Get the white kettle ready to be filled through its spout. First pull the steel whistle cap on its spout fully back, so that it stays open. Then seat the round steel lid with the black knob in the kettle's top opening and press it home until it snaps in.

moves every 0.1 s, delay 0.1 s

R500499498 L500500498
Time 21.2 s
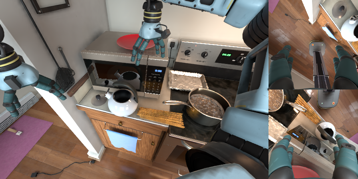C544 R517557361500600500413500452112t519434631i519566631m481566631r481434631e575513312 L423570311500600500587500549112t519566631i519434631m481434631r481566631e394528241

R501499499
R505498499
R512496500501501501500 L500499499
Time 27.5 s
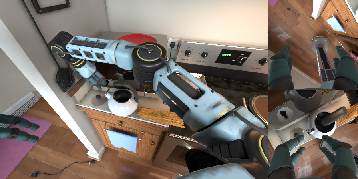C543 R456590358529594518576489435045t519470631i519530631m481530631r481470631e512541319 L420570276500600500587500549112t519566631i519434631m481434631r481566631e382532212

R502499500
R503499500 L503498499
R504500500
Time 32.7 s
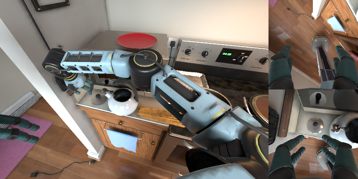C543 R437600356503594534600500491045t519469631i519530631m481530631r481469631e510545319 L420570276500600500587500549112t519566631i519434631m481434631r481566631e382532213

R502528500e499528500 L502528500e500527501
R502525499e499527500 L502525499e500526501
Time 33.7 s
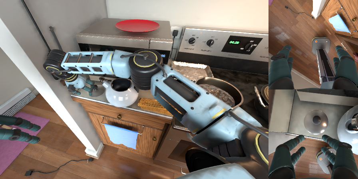C543 R437601356504594534600499491045t519469631i519530631m481530631r481469631e510545319 L421570276500600500587500549112t519566631i519434631m481434631r481566631e382532212

hold
hold
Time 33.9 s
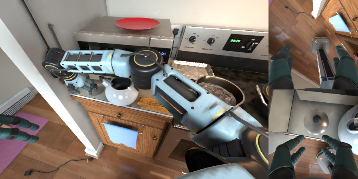C543 R437600356503594534600499491045t519469631i519530631m481530631r481469631e510545318 L421569276500600500587500549112t519566631i519434631m481434631r481566631e382531212

hold
hold
R502505503
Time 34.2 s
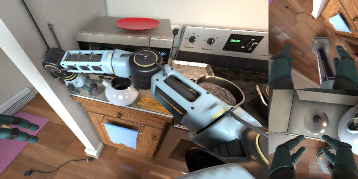C543 R437600356504594534600499491045t519469631i519530631m481530631r481469631e510545319 L420570276500600500587500549112t519566631i519434631m481434631r481566631e382532212

R503510507
R505518513500501501500
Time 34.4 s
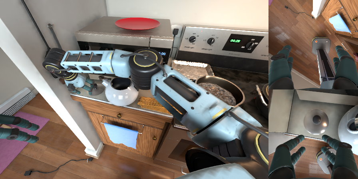C543 R437601356504594534600499491045t519469631i519530631m481530631r481469631e510545319 L420570276500600500587500549112t519566631i519434631m481434631r481566631e382532212

R506523518 L502499500
R508523522
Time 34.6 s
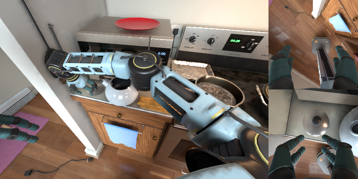C543 R438604358503594534600500491045t519469631i519530631m481530631r481469631e510547319 L420570276500600500587500549112t519566631i519434631m481434631r481566631e382532213

R508520523
R508516523
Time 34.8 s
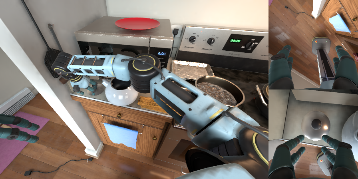C543 R439608362503594534600500490045t519469631i519530631m481530631r481469631e510549319 L420570276500600500587500549112t519566631i519434631m481434631r481566631e382532212

R508513521
R507510517
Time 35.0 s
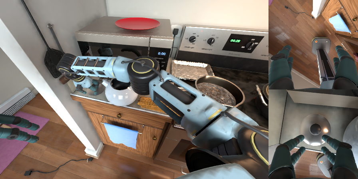C543 R440610366503594534600500490045t519469631i519530631m481530631r481469631e509551318 L420570276500600500587500549112t519566631i519434631m481434631r481566631e382532212

R506508512501500500500
R504505507
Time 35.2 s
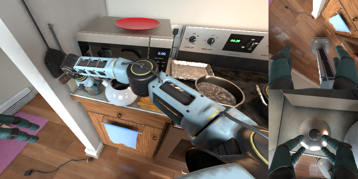C543 R441612369503594534600500490045t519469631i519530631m481530631r481469631e509552318 L420570276500600500587500549112t519566631i519434631m481434631r481566631e382532212

hold
hold
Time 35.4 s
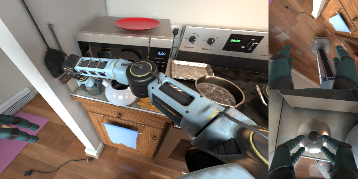C543 R441613370503594534600500490045t519469631i519530631m481530631r481469631e508553318 L420570276500600500587500549112t519566631i519434631m481434631r481566631e382532212

hold
hold
Rt500512500i500488500m500488500r500512500
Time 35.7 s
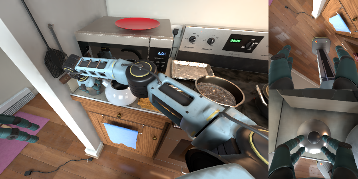C543 R441613370504594534600500490045t519469631i519530631m481530631r481469631e508553318 L420570276500600500587500549112t519566631i519434631m481434631r481566631e382532213

hold
Rt500513500i500488500m500488500r500512500
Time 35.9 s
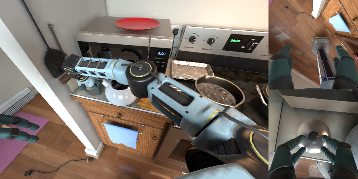C543 R441613370504594534600500490036t519474632i519526631m481528631r481473631e508553318 L420570276500600500587500549112t519566631i519434631m481434631r481566631e382532213

Ri500496500m500488500r500511500
Rt500501499i500501499m500494499r500506499
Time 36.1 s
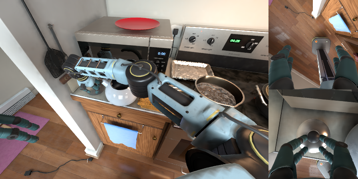C543 R441613370503594534600500490027t519479632i519523632m481523632r481478632e508553318 L420570276500600500587500549112t519566631i519434631m481434631r481566631e382532213

Rm500493499r500507499
Rt500504499i500496499m500496499r500503499
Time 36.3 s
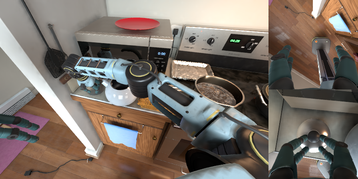C543 R441613371503594534600500490029t519479632i519524632m481522632r481480632e508553318 L420570276500600500587500549112t519566631i519434631m481434631r481566631e382532213

Rt500508498i500490498m500492498r500507498
Rt500512497i500485496m500487496r500510496
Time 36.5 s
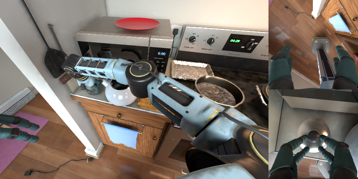C543 R441613371504594534600500490028t519479632i519524631m481521632r481481631e508553318 L420570276500600500587500549112t519566631i519434631m481434631r481566631e382532213

Rt500512496i500483495m500484495r500513496
R501499498t500512496r500508497
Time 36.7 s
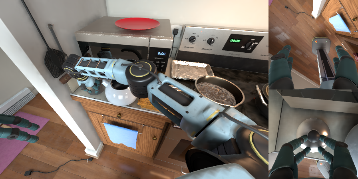C543 R441613370504594534600500490024t519482631i519521631m481517631r481487629e508553318 L420570276500600500587500549112t519566631i519434631m481434631r481566631e382532213

R500493496m500493497r500507497
R498487489t500509497m500501500r500502499
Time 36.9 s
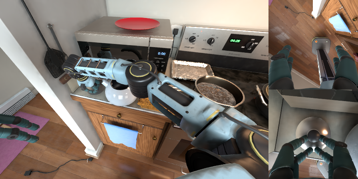C543 R441613370504594534600500490014t519486630i519516630m481509628r481492628e508553318 L420570276500600500587500549112t519566631i519434631m481434631r481566631e382532213

R496482479t500501500i500498500m500501501r500499501
R495480469500499500500t500500501i500501501m500499501r500500501
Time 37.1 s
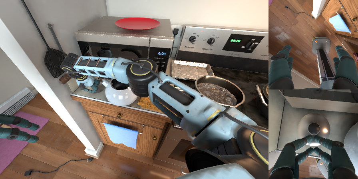C544 R441611369504594534600500490000t519492628i519508627m481509628r481494627e509552318 L420570276500600500587500549112t519566631i519434631m481434631r481566631e382532212

R494477463500498500500t500494503i500508504m500506503r500492504
R497483470i500505503m500505502r500493503
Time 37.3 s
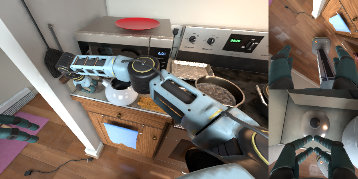C543 R439607364503594535600500491002t519491629i519509628m481509629r481493628e510550319 L420570276500600500587500549112t519566631i519434631m481434631r481566631e382532212

R499489482m500505502
hold
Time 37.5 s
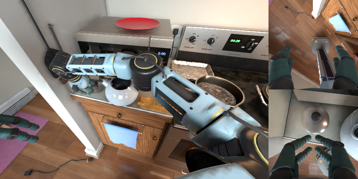C543 R438604359503594535600500492010t519487631i519513630m481513630r481488630e511547319 L420570276500600500587500549112t519566631i519434631m481434631r481566631e382532213

hold
hold
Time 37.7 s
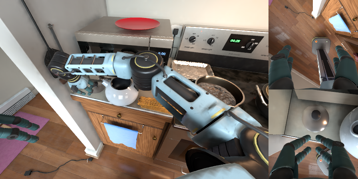C543 R438604358503594535600500492012t519486631i519514631m481514631r481486631e511547319 L420570276500600500587500549112t519566631i519434631m481434631r481566631e382532213

R503500506504502500500t500505500i500496500m500496500r500504500
R504500513508503499500
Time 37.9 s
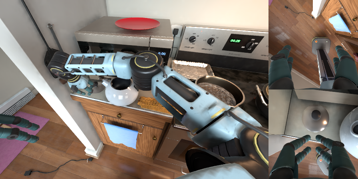C543 R438604358503594535600500492012t519486631i519514631m481514631r481486631e511547319 L420570276500600500587500549112t519566631i519434631m481434631r481566631e382532213

R506500524514506499500t500505500i500496500m500496500
R506501532517508498500t500505500i500496500m500496500r500504500
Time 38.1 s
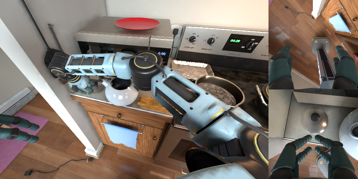C543 R439604360504592539599499490005t519490631i519511631m481511631r481489631e511547319 L420570276500600500587500549112t519566631i519434631m481434631r481566631e382532213

R507502535515507499500t500505500i500496500m500496500r500504500
R508504533511505499500i500496500m500496500
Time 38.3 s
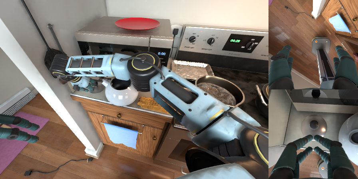C543 R440604366507588547599500485001t519492631i519509631m481510631r481491631e509547318 L420570276500600500587500549112t519566631i519434631m481434631r481566631e382532213

R507504526t500503500i500496500m500496500r500504500
R507506519504501500500t500502499i500498499m500498499r500502499
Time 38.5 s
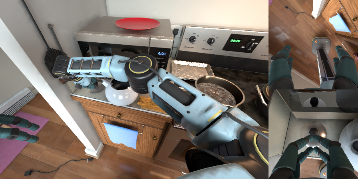C543 R441605372509585552598500483000t519494631i519508631m481508631r481492631e508548317 L420570276500600500587500549112t519566631i519434631m481434631r481566631e382532213

R504507511t500504498i500494498m500495498r500505498
R503507505501500500500t500505498
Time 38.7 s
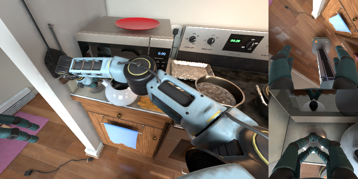C543 R441606375510584553598500482000t519494631i519508631m481507631r481493631e507550317 L420570276500600500587500549112t519566631i519434631m481434631r481566631e382532213

R502507501
R502506499
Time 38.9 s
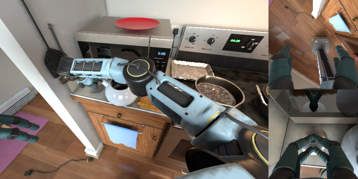C543 R441607375510584554598500482000t519495631i519508631m481506631r481493631e507551317 L420570276500600500587500549112t519566631i519434631m481434631r481566631e382532212

R501504496
R501503492t500505498i500492497m500494498r500506498
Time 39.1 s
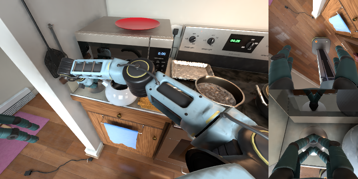C543 R441608376510584554598500482000t519496631i519508631m481506631r481493631e507551317 L420570276500600500587500549112t519566631i519434631m481434631r481566631e382532213

R499502486t499508496i500487494m500489495r500511495
R498502481t499509496i500486493m500488494r500512494
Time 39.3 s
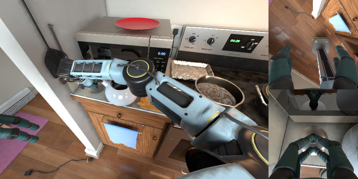C543 R441608375510583554598500482000t519496631i519508631m481506631r481494631e506551317 L420570276500600500587500549112t519566631i519434631m481434631r481566631e382532213

R497502478
R496502477
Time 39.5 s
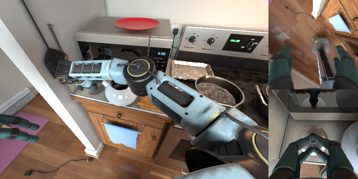C543 R441608372510583554598500482000t519496631i519507631m481506630r481494630e507551317 L420570276500600500587500549112t519566631i519434631m481434631r481566631e382532213

R496502477
R497502479
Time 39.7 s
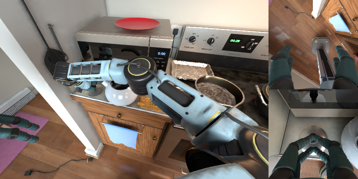C543 R440608368510583554598500482000t519496631i519507631m481506630r481494630e507550317 L420570276500600500587500549112t519566631i519434631m481434631r481566631e382532213

R498502483
R499502487r500511495
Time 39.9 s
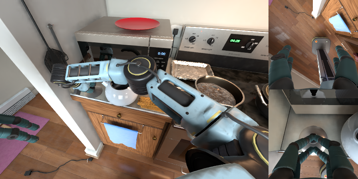C543 R439608365510583554598500482000t519496631i519507631m481506630r481494630e507549317 L420570276500600500587500549112t519566631i519434631m481434631r481566631e382532213

R500499492t499500499i500495497m500497498r500503498
R500497494t499485501i500511500m500513501r500487501
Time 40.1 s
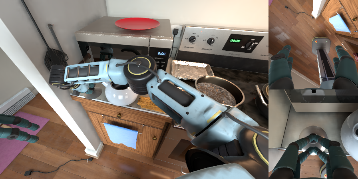C543 R439608364510583554598500482000t519496631i519507631m481506630r481494630e507549317 L420570276500600500587500549112t519566631i519434631m481434631r481566631e382532213

R501494494497499500500t499478501i500522500m500523501r500477501
R500492492494497501500t500479501i500522501m500523501r500477501
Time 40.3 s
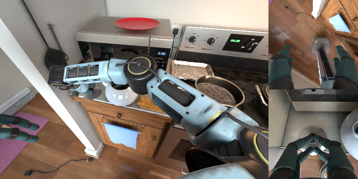C543 R438608363510584554598500482005t518490631i519510631m481510631r481490631e507549317 L420570276500600500587500549112t519566631i519434631m481434631r481566631e382532213

R501492489490493502500t500484499i500516500
R500494486486491502500t500492499
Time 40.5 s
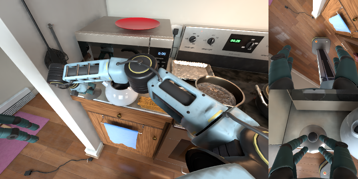C543 R438607361509585551599500484034t518475632i519525632m481525632r481475632e508548317 L420570276500600500587500549112t519566631i519434631m481434631r481566631e382532213

R501497487483489501500
R501499488482488501500
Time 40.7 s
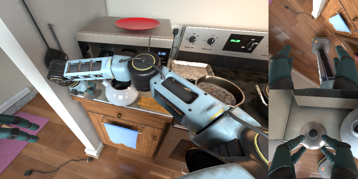C543 R438606359505589545599500489043t518470631i519529631m481530631r481470631e510547319 L420570276500600500587500549112t519566631i519434631m481434631r481566631e382532213

R501501490482488501500
R501502491483488501500
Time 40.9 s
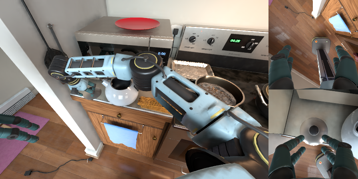C543 R438606357502593536600499496044t518470631i519530631m481530631r481470631e511547319 L420570276500600500587500549112t519566631i519434631m481434631r481566631e382532213

R502502493485490500500
R502501495489492500500
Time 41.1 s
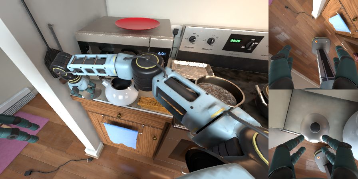C543 R438606356500596527600500503044t518470631i519530631m481530631r481470631e512548320 L420570276500600500587500549112t519566631i519434631m481434631r481566631e382532213

hold
R502500498497498500500
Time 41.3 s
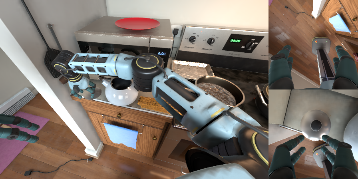C543 R438607355499598521600500507044t518470631i519530631m481530631r481470631e512549320 L420570276500600500587500549112t519566631i519434631m481434631r481566631e382532212

hold
hold
